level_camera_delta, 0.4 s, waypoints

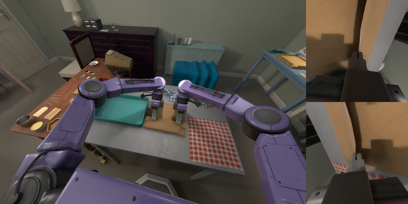R 156 553 327, -11 84 -54, 17 55 82, 2. L 8 553 358, -12 84 -53, -18 -55 -82, 2. Base. Camera 591, 0 75 66, 100 0 0

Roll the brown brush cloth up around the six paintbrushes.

R499512498496500501501 L499512498497500501501 B499500500
